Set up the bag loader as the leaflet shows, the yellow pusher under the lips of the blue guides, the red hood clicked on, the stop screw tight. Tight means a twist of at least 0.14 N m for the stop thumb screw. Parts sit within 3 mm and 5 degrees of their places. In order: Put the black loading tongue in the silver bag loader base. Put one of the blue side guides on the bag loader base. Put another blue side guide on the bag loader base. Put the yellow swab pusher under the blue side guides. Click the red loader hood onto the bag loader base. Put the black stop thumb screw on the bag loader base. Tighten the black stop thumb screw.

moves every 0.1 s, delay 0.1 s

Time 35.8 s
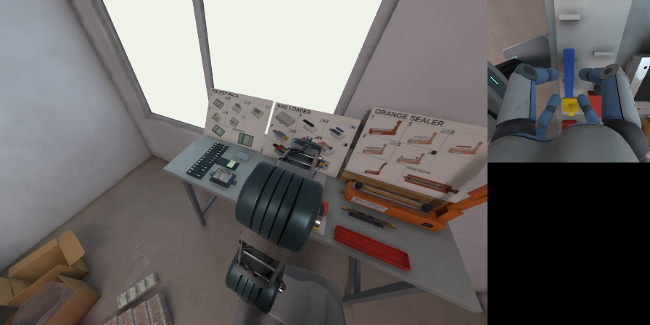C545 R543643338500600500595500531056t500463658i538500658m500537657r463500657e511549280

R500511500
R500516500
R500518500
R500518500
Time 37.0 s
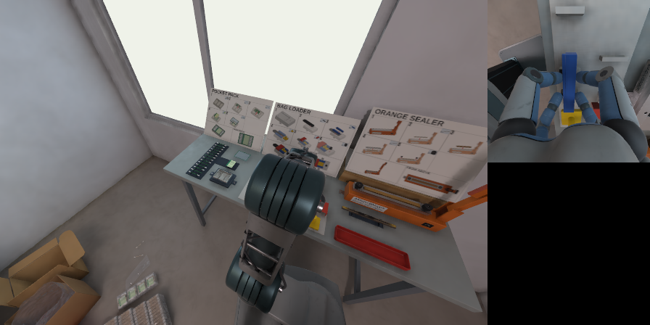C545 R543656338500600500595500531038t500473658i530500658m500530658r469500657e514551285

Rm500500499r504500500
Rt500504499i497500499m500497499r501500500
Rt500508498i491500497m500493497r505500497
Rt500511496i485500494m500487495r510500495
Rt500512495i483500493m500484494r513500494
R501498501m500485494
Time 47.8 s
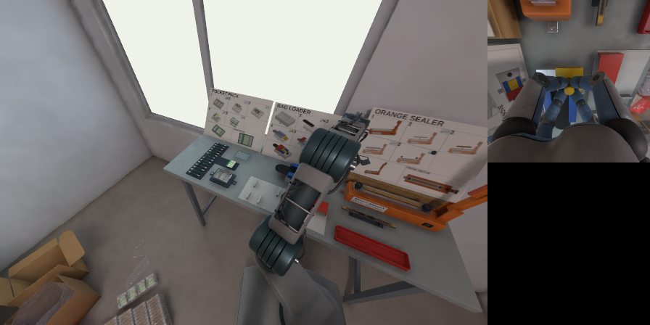C545 R592641369500600499405499468013t500485657i517500657m500517657r485500658e546560317

R502509503
Rt500512494i484500491m499482490r519500490
Rt500510495i487500493m499485492r516500492
Rm499485492
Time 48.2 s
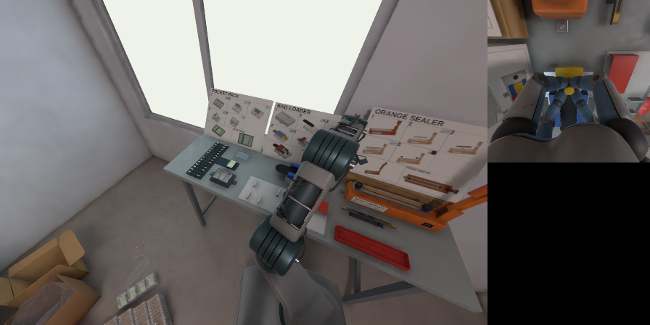C545 R594645372500600500405500468013t500485657i517500657m500517657r485500658e548563319

R500500500m499485492
R500502501m499484492
R500504501501500501500
R500505501
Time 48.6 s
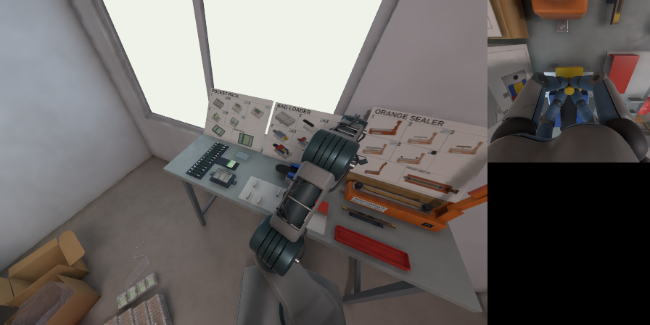C545 R594645372500600500405500468013t500485657i517500657m500517657r485500658e548563319

R500505500
R498503501
R497501501
R496501502t500511495i484500492m499482491r518500490
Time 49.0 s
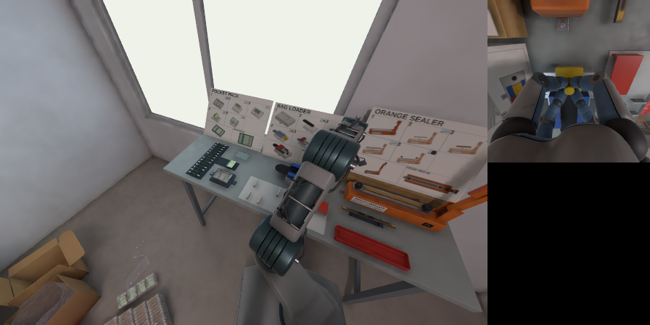C545 R594647373499600501405499468013t500485657i517500657m500517657r485500658e549564320

R495501503t500513493i482500490m499480489r520500488
R494501503t500514493i480500489m499478488r522500487
R494501503m499479488
R494501502m499479488
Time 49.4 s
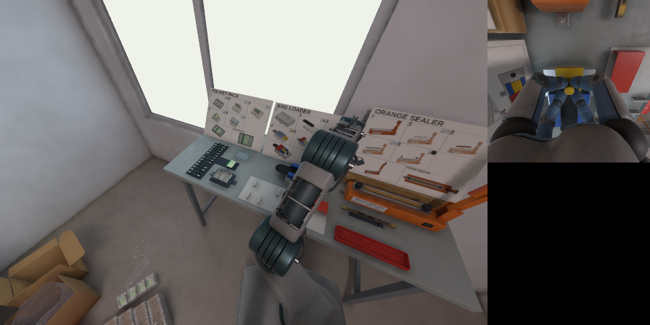C545 R592647374499600501405499468013t500485657i517500657m500517657r485500658e548564320

R495501502m499479488
hold
R498501501
hold
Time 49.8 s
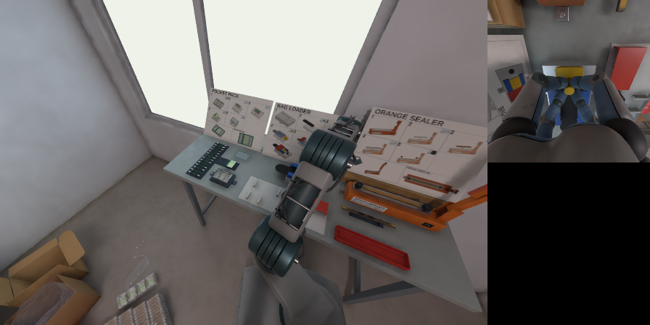C545 R590647375499600501405499468013t500485657i517500657m500517657r485500658e547563320

hold
R494501503
R489501505
R484501508
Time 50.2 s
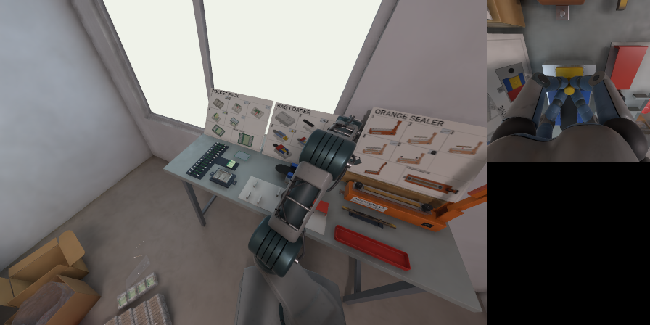C545 R589647375499600501405499468013t500485657i517500657m500517657r485500658e546563320

R482501509
R481501509
R482501509
R485501507
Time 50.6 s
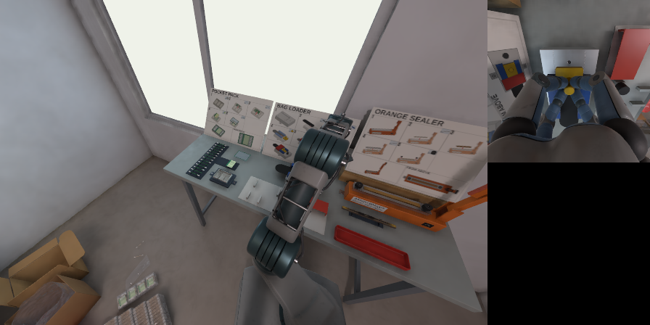C545 R582647378499600501405499468013t500485657i517500657m500517657r485500658e543563321

R490501505
R495501503m499479488
Rm499479488
Rm499479488
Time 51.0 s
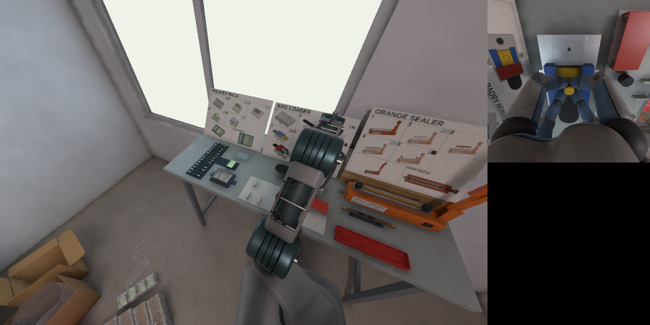C545 R578647381499600501405499468013t500485657i517500657m500517657r485500658e541563321

Rm499479488
Rt500510495i485500492m499484492r517500491
Rt500504498i495500497m500494497r506500497
R500500500t500499500i501500500m500501500r499500500
R500499500t500497500i503500500m500503500r497500500
Rt500495500i505500500m500505500r495500500
R500499500t500489499i511500500m500510499r489500499
Rt500491500i508500501m500508500r491500500
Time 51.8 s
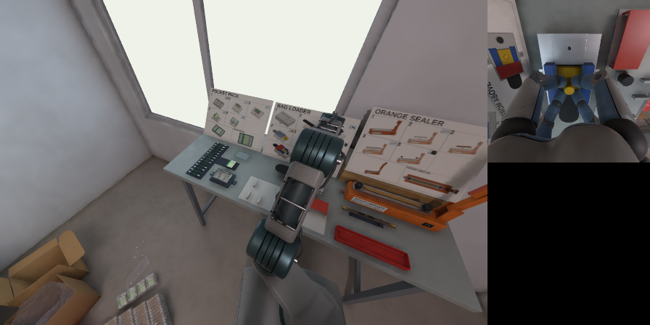C545 R578647381499600501405499468021t500481657i521500657m500521658r481500658e541563321

Rt500495500i504500500m500504500r494500500
R501499500
hold
hold
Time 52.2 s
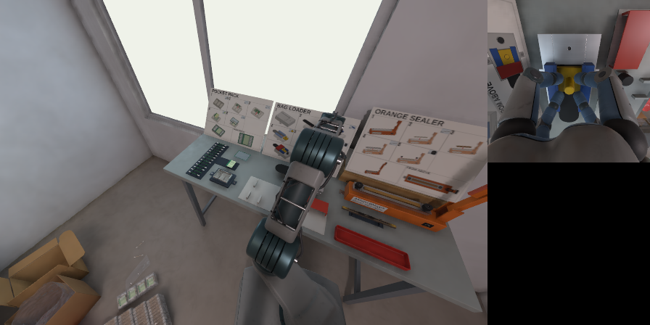C545 R578646381499600501405499468034t500474657i527500657m500526657r473500658e541563321

R500490499t500494500i506500500m500506500r494500500
R500481496t500482500i518500500m500518500r482500500
R501480482t500471500i529500500m500529500r471500500
R501486465m500525500
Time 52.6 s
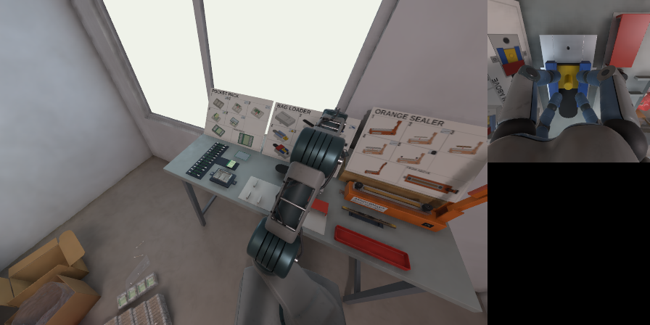C545 R578641379499600501405499468054t500463658i536500657m500536658r464500658e541562320

R501497450
R502507444499500500500
R502511446
R502509452499500499500
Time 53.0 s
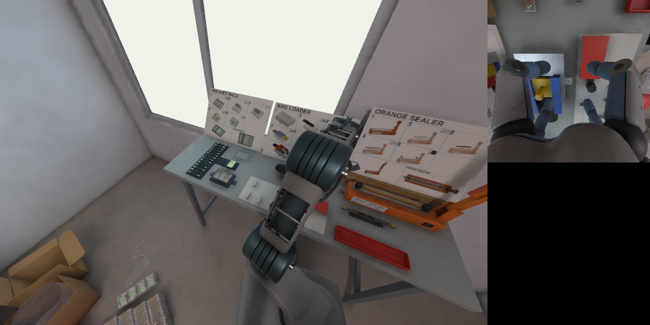C545 R579641358499600501405499468093t500444657i555500657m500556658r444500658e535555307

R501507464
R501505477
R501502490
R500500497
